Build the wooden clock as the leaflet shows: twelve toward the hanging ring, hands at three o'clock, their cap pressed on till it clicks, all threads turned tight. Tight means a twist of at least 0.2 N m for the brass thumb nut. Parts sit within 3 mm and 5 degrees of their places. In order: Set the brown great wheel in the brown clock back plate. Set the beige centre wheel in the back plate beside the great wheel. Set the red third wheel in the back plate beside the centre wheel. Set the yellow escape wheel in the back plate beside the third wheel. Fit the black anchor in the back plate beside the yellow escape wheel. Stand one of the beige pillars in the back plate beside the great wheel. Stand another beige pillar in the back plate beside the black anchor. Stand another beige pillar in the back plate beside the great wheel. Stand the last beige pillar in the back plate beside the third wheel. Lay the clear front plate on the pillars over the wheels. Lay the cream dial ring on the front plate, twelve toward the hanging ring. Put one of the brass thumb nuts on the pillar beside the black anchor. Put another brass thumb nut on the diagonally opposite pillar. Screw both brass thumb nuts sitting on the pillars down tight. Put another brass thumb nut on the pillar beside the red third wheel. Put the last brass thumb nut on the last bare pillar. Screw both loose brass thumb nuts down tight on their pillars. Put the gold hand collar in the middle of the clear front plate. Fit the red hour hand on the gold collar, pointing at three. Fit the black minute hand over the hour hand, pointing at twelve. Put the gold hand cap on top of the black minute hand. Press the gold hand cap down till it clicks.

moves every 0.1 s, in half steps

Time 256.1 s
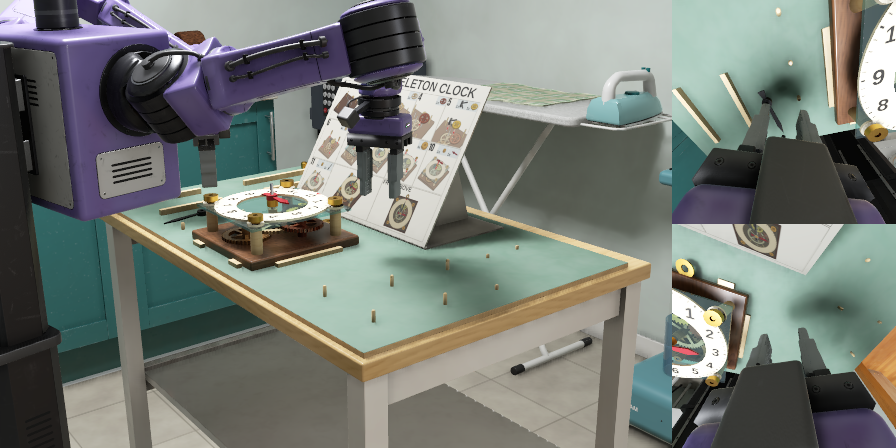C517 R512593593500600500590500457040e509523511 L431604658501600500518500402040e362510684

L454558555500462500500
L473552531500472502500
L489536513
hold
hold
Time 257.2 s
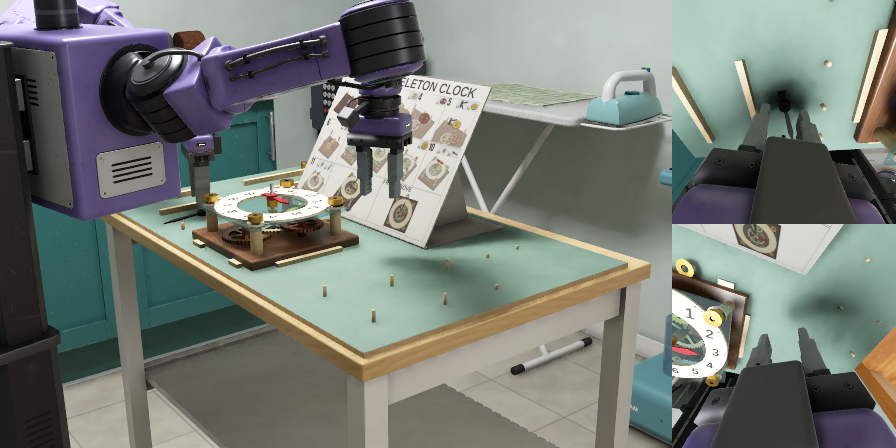C517 R512593593500600500590500457040e509523511 L427613663500600501532500405040e358513686

L500530498504504493500
L501538498504506493500
L501540498505504495500e508522508
L502534500e510518506
L500522500e505516505
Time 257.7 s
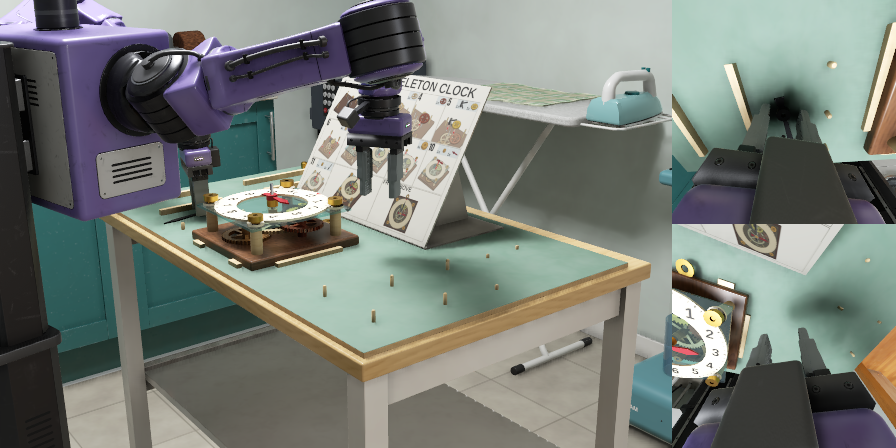C517 R512593593500600500590500457040e509523511 L427619663504600503530502404040e360516687

Le504504501
L500504500
hold
hold
L500500500500500500460
hold
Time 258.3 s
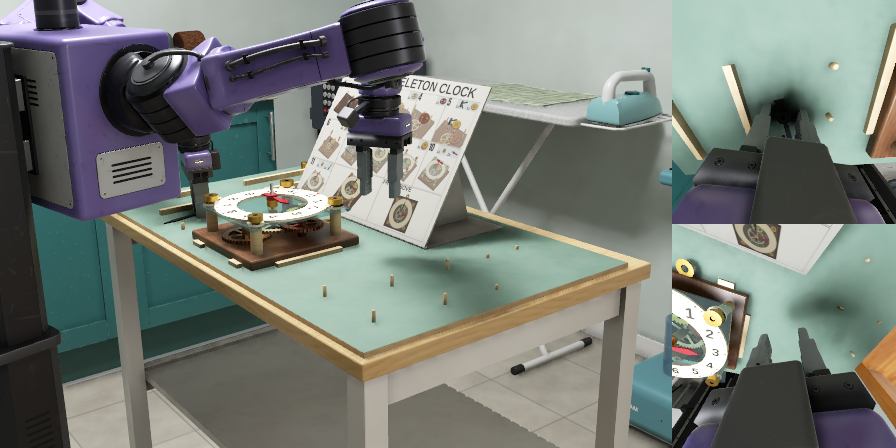C517 R512593593500600500590500457040e509523511 L427620663504600503530502405037e361517687

hold
hold
L500498500
L500488500
L500476500
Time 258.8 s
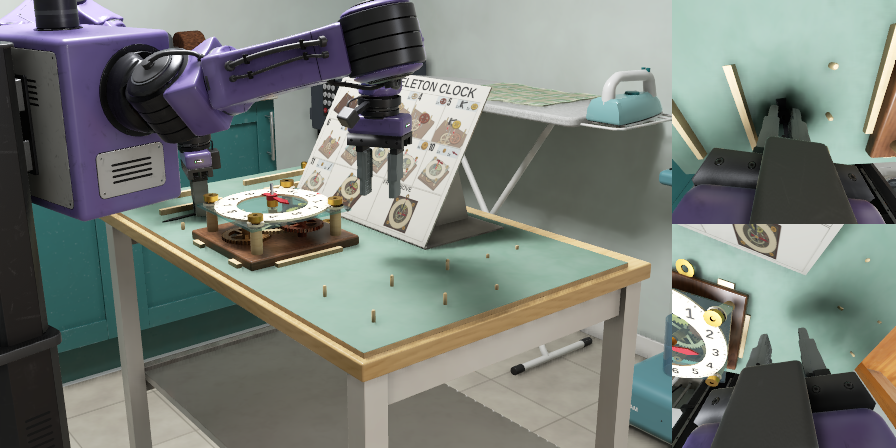C517 R512593593500600500590500457040e509523511 L427619663504600503530502405018e361517687

L500454500
L495438503e464478494
L468438528497500503500
L438448556495500505500
L421462573493500506500
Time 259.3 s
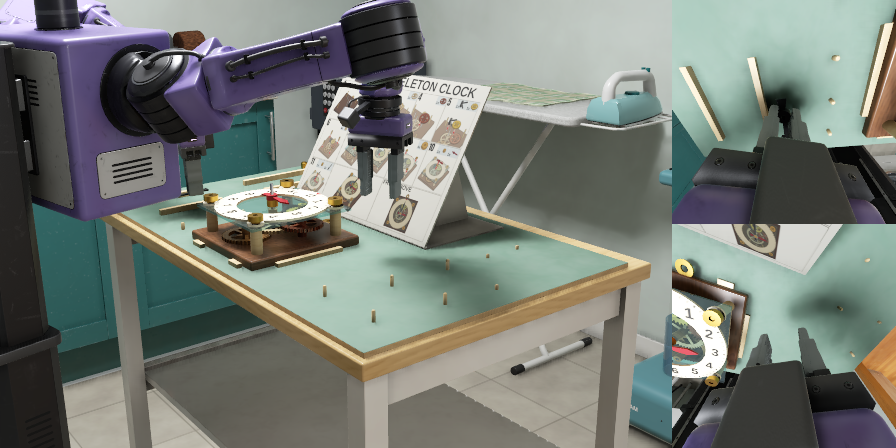C517 R512593593500600500590500457040e509523511 L422609668503600502530501404018e352514686

L422474570495500505500
L441486554497500505500e422520494
L460494537e452518495
L479500522e475514498
hold
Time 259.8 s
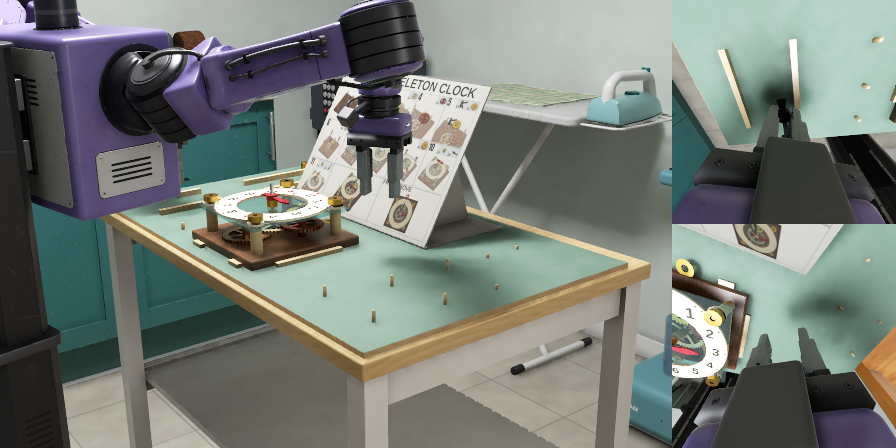C517 R512593593500600500590500457040e509523511 L412607677501600500530500404018e336517685

hold
hold
hold
hold
B500500499
B503500491
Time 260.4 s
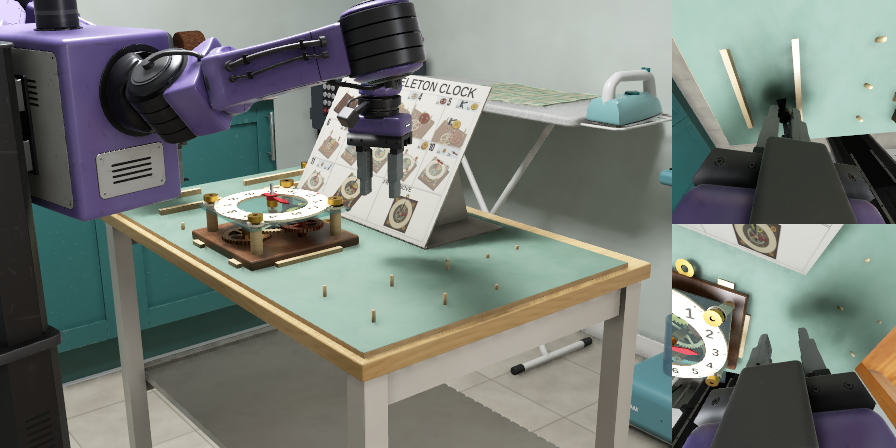C517 R512593593500600500590500456040e509523511 L412607677501600500530500404018e336517685

B509500476
R502500500 L502500500 B515499457
B521499441
R505504497 B524498430
L505500497 B527498426
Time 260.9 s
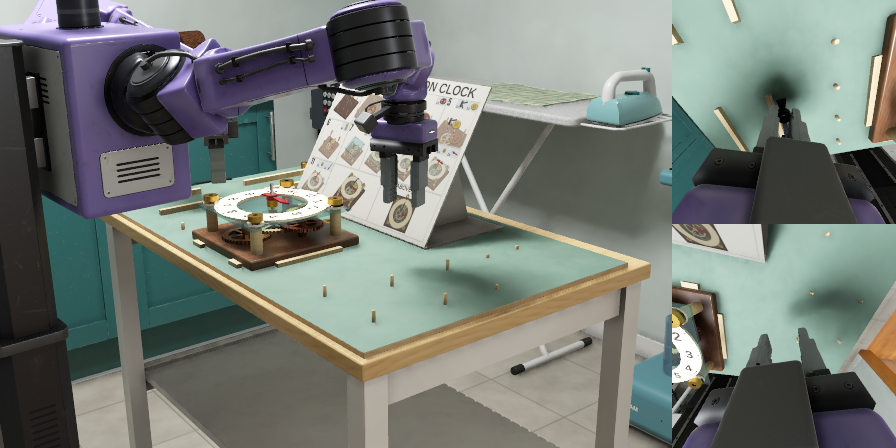C517 R522593577500600500581500442040e505523498 L438607677501600500513500401018e360517696

B526498424
B525498430
B521499438
B517499453
L498500500 B511499471
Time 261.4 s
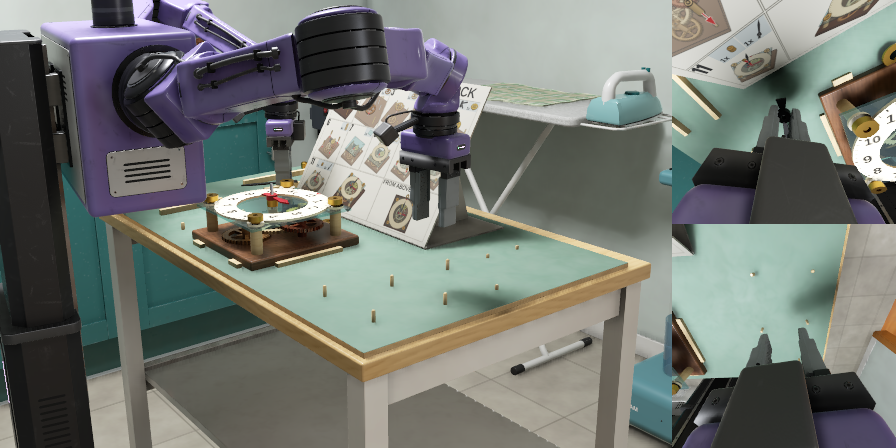C517 R530593554500600500567500426040e496523480 L469607670500600500492500400018e400517706

R499498502 L494498501
R497496505 L493500504
hold
R499498502 L497500503
hold
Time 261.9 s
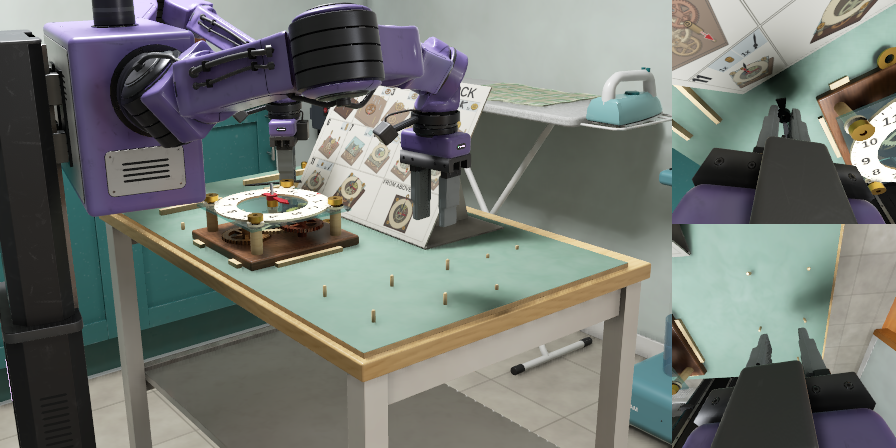C517 R530593554500600500567500425040e496523479 L470607670501600500491500400018e403517707

hold
hold
hold
L498492500500510500500
L500482498500522500500
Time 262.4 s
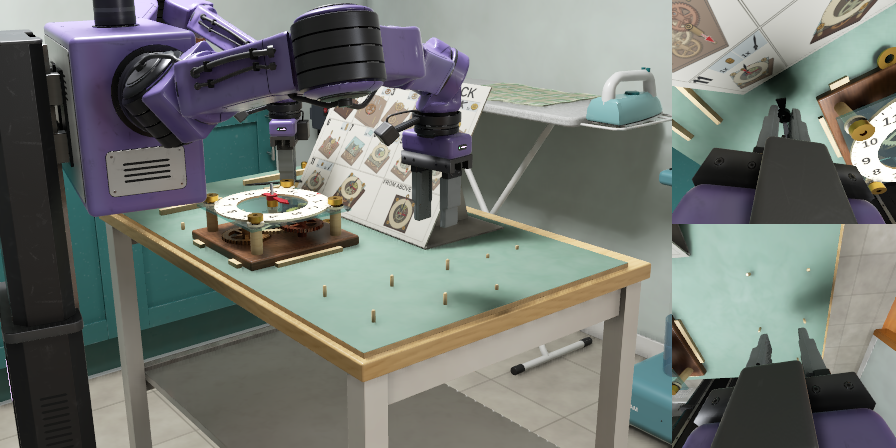C517 R530593554500600500567500425040e496523479 L470607670501600500489500401018e403517707

L501468494500542500500
L500456490500562500500
L497450480500580500500e488498501
L495448470500592500500e494498499
L496454458500598502500e506496499
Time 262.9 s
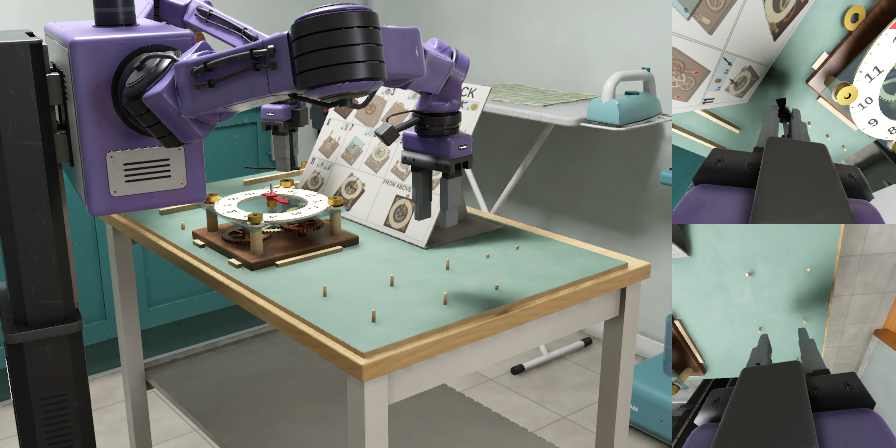C517 R530593554500600500567500425040e496523479 L470599667501600500447500415018e400517707

L495462448500600502500
L495472435500602502500
L492480426500602500500
L493484419500604500500e543490490
L492486416500604500500e549492488
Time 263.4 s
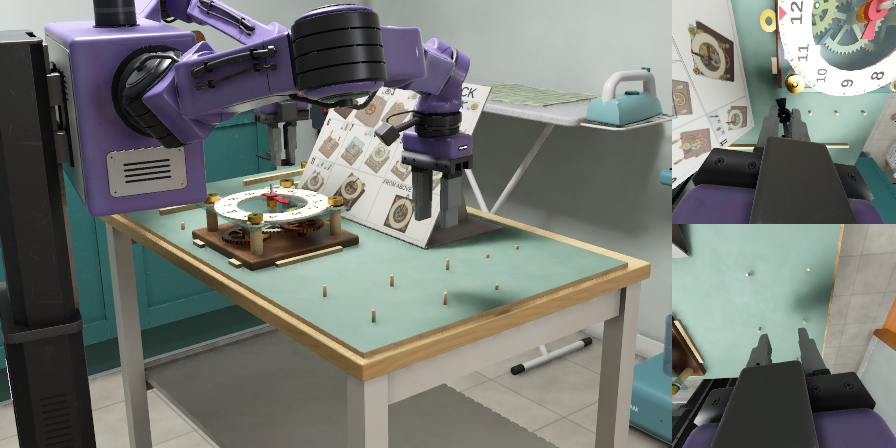C517 R530593554500600500567500425040e496523479 L469593654500600500406500466018e405514705

L492486416500604500500
L492486416500602500500
L492486416498602500500
L492488416498602500500e559496479
L492488416498602500500e560500477
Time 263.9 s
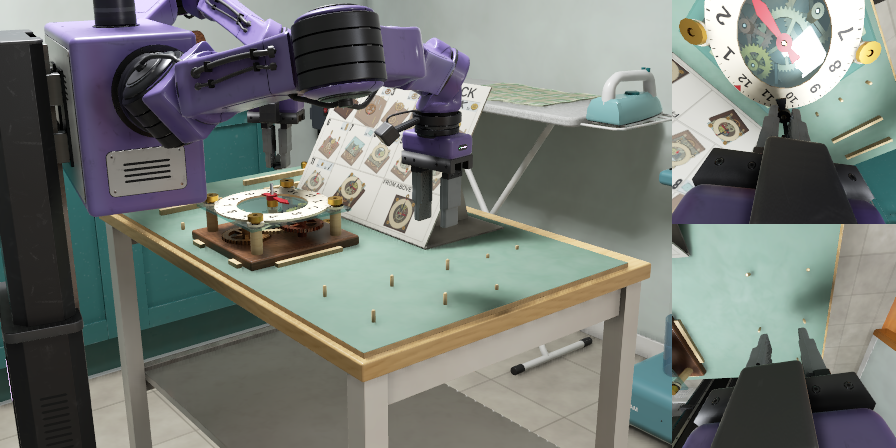C517 R530593554500600500567500425040e496523479 L467591638500600500406499533018e416512701

L492488417500602500500e564502474
L492488417500602500500e567504469
L492488417500602500500
L492492424498598500500
L494498434498588500500
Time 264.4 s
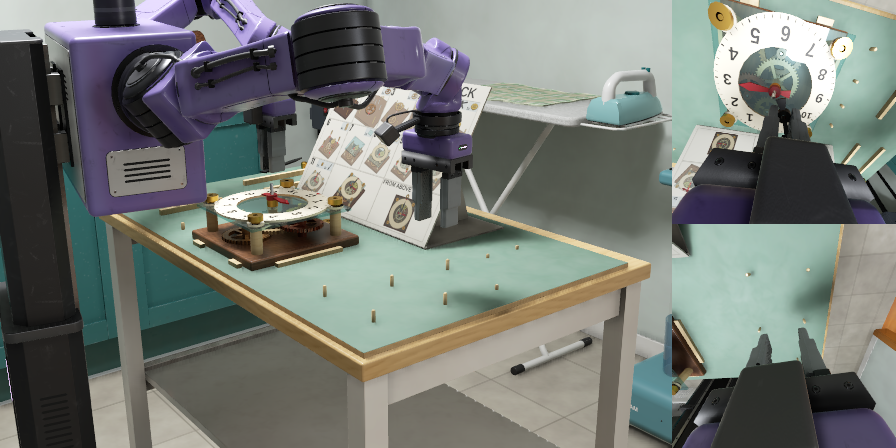C517 R530593554500600500567500425040e496523479 L466589623500600501446499584018e429513696

L495506454498570499500
L498514474498550499500
L499514488
L499510496500514500500
hold
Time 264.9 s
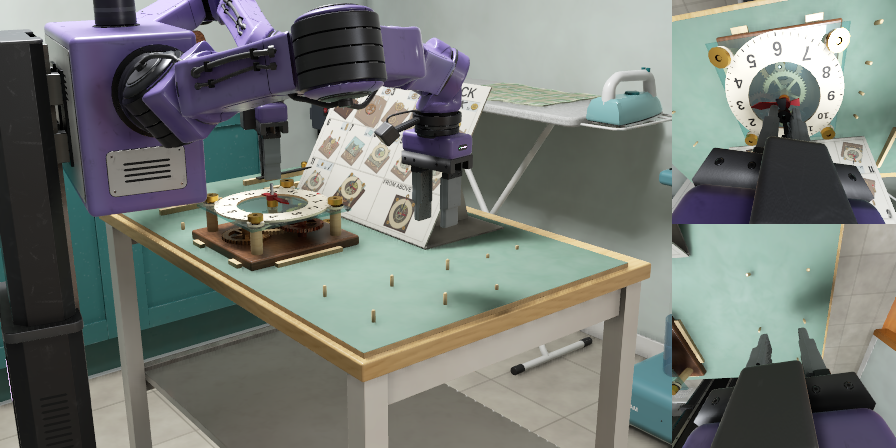C517 R530593554500600500567500425040e496523479 L465591618500600500472500596018e434515693

hold
hold
hold
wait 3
L500504502
L500510502500502500500e502516508
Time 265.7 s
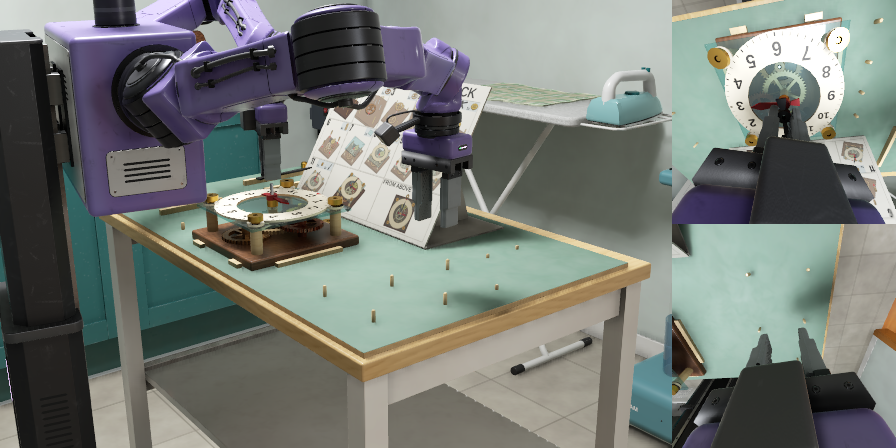C517 R530593554500600500567500425040e496523479 L465591618500600500472500596018e434515693

L500514502e503518505
L500516502e505520505
L502516501e506514501
L500516500e504508501
hold
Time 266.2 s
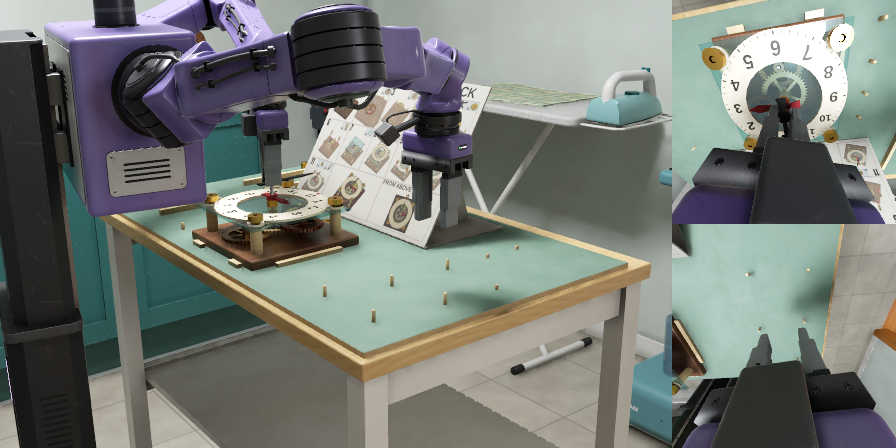C517 R530593554500600500567500425040e496523479 L466593618500600500473500596018e435518694

hold
hold
hold
L500508500
L500514500
L500520500
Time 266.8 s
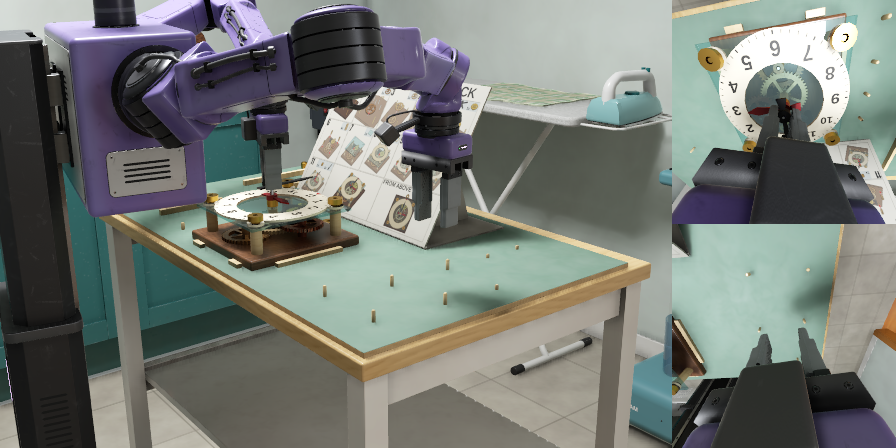C517 R530593554500600500567500425040e496523479 L466596618500600500473500596018e436519694

L500522500
hold
L500510500500500500516
hold
hold
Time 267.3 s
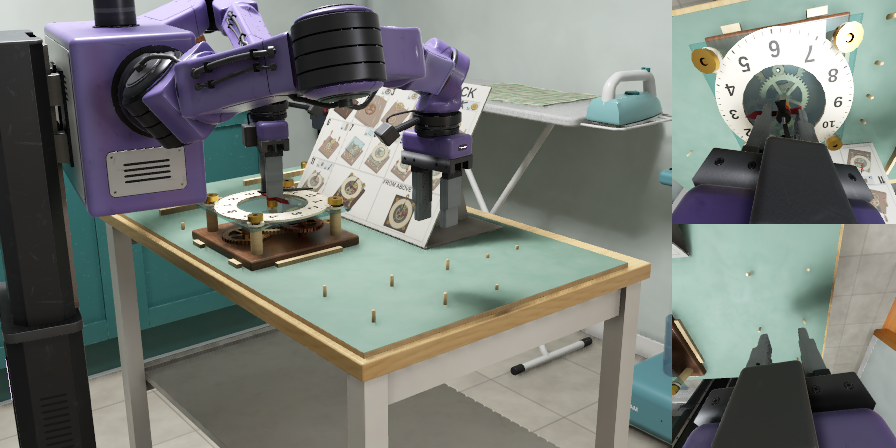C517 R530593554500600500567500425040e496523479 L466598618500600500473500596034e437520693

hold
L500498500
L498486500
L498468500
L500442500
L499424504498498500500
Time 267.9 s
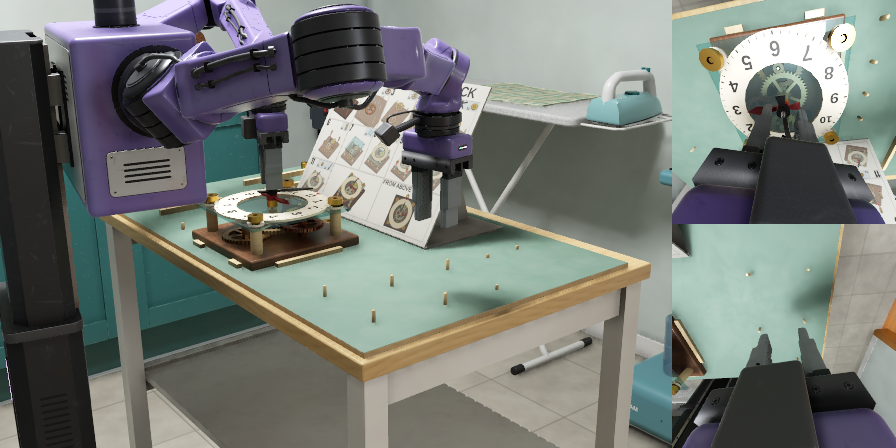C517 R530593554500600500567500425040e496523479 L466593618500600500473500596034e435518693

L501428520498488500500e460470514
L502446541500476500500
L504466557500466500500
L505478571500460500500
L506492591500458502500
